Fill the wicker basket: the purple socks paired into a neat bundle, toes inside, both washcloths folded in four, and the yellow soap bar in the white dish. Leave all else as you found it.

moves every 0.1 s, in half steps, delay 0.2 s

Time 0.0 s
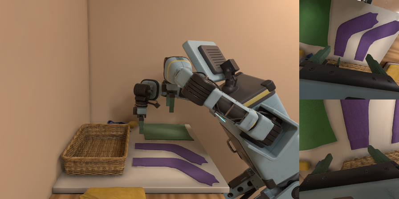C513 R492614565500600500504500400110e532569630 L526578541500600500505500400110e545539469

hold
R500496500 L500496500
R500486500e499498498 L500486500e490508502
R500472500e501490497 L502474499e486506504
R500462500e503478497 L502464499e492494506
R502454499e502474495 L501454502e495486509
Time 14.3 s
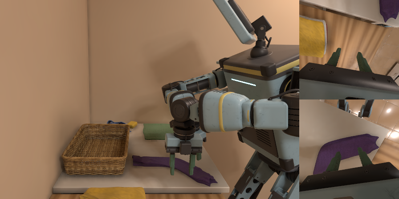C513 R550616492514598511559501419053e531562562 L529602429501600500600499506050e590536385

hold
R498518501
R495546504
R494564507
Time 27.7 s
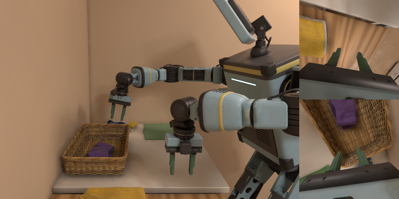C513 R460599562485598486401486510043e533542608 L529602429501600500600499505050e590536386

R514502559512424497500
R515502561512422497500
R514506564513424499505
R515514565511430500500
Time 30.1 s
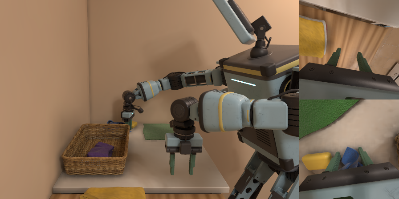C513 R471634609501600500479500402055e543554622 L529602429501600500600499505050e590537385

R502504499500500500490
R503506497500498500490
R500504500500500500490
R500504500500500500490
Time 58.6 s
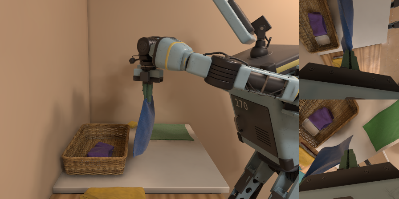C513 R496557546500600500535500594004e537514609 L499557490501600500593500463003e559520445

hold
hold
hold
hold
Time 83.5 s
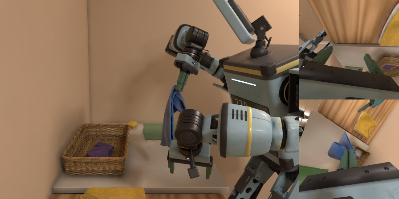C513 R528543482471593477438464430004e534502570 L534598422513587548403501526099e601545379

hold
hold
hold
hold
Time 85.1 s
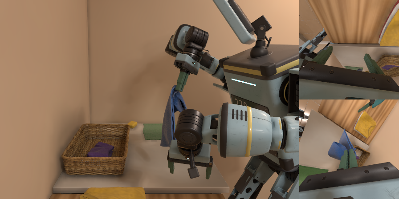C513 R528543482471593477438464430004e534502570 L534598422513587548403501526099e601545379

hold
hold
hold
hold
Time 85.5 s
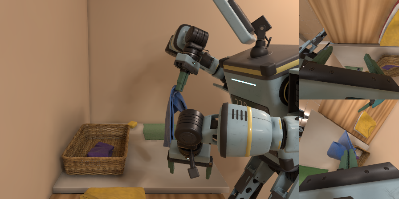C513 R528543482471593477438464430004e534502570 L534598422513587548403501526099e601545379

hold
hold
hold
hold
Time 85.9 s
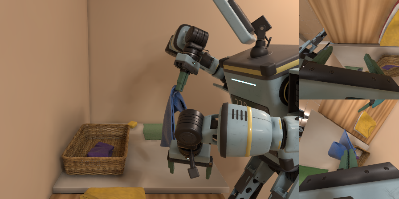C513 R528543482471593477438464430004e534502570 L534598422513587548403501526099e601545379

hold
hold
hold
hold
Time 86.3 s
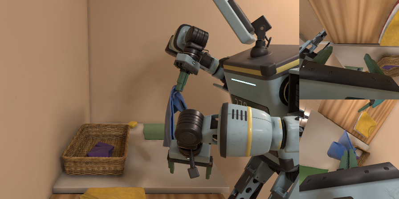C513 R528543482471593477438464430004e534502570 L534598422513587548403501526099e601545379

hold
hold
hold
hold
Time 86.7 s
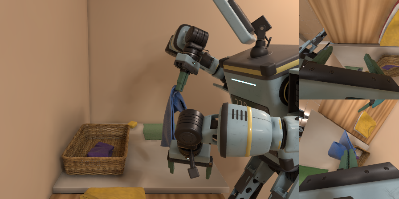C513 R528543482471593477438464430004e534502570 L534598422513587548403501526099e601545379

hold
hold
hold
hold
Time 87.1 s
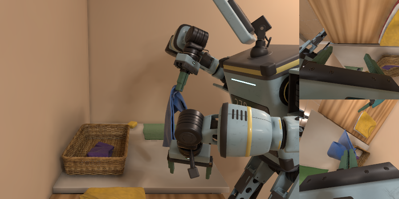C513 R528543482471593477438464430004e534502570 L534598422513587548403501526099e601545379

hold
hold
R505520496490530491500e500500500 L499500498500498504500
R509540492481562480500 L499500498500498511500
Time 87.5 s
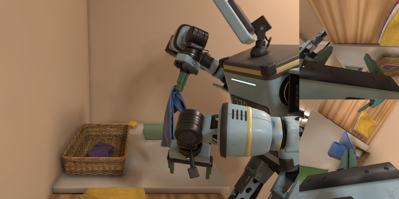C513 R528543482471593477438464430004e534502570 L534598422513587548403501526099e601545379

R512546488478574475500 L500500496499496513500
R512546488478576475500 L500500496499496513500
R512550493476574475500 L501500497501496513500
R510554498479568476500 L499500498500498511500
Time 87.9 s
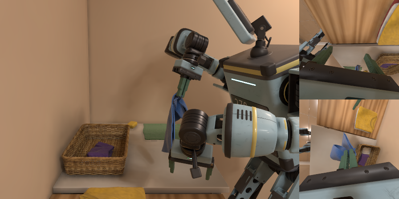C513 R530550480474594477414467462004e534504569 L534598421507587548403495524099e605545377

R504568509483556477500 L500500500497498508500
R501584523489542479500e485540526 L500500504493498505500
R497588538492530482500 L500500511492500501500
R492582551496520485500 L500500520491500499500
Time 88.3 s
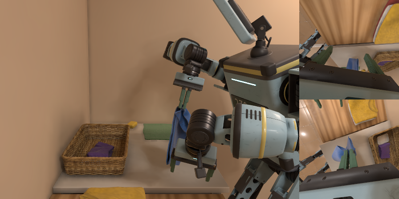C513 R532562480479595475403482513004e531511569 L534598421499588547403487522099e609545376

R487572566499510487500 L501500528491500499500
R483558577501502491500 L502500534491500499500
R481552582501500493500 L503500538491500499500
R479550583501500493500 L504502540491500499500
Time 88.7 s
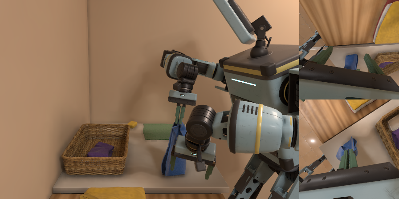C513 R530581491486596474404494529004e528521581 L534598425498591541403488523099e607544376

R479550583503500492500e516526578 L504502544491500499500e476490510
R478552581504500494500e519524575 L504500550491502499500
R474552581503500497500e522526571 L507500556491502499500
R472552582503500497500e525526570 L508502560489500500500
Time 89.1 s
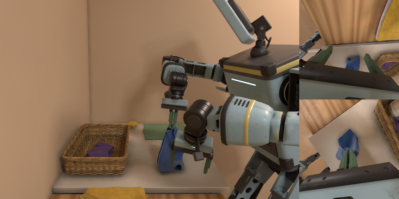C513 R526592509491597475404499528004e530529599 L535599434499594535403490523099e603543378

R471550580e528524566 L511500565488500498500
R472550577504500498500e529522557 L509498568491500499500
R474554576e528524551 L510502570491500499500
R476550571e529518548 L509500572491500499500
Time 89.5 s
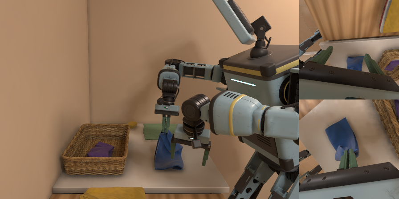C513 R520603527493597477404500528004e536534614 L536598447499596527403492524099e595542382

R479550568 L511502576493500499500
R479548563 L510500579494500501500
R483550562 L510502579493500499500
R483546557 L509500572495500498500
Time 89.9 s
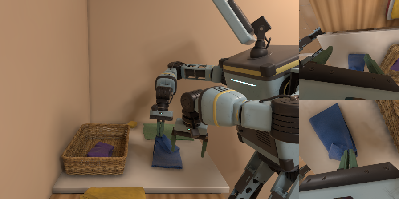C513 R515615543494597478404500528004e542539624 L538599463499598521403494525099e585541390

R490528537 L506500543
L502500514498500501500
hold
hold
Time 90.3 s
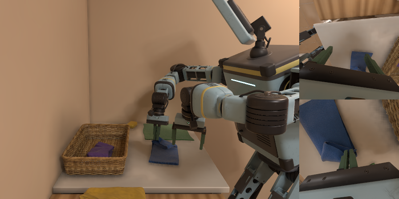C513 R512624555494597478404500528004e547543630 L540599477500599517403496525099e575541400

hold
L500500500
R501486497502484504500
R503462492504452509500
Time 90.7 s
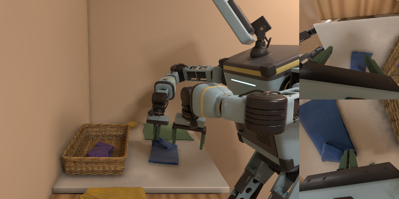C513 R512624554494597479404500528004e547543630 L540599477500599517403495525099e575541400

R505446491506430513500e500474500
R504448494508422514500e497470497
R502462499508422514500e499478498 Le500494500
R502478506508422514500e500488500
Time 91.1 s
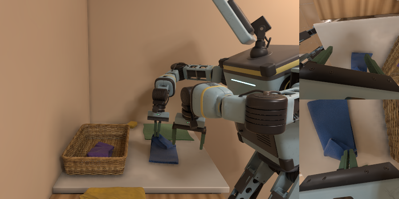C513 R512617553494598479400494498004e547540630 L540599477500599517403496525099e575541400

R499488513508422514500
R500504520507424512500
R496516521507434510500
R498534527508450508500
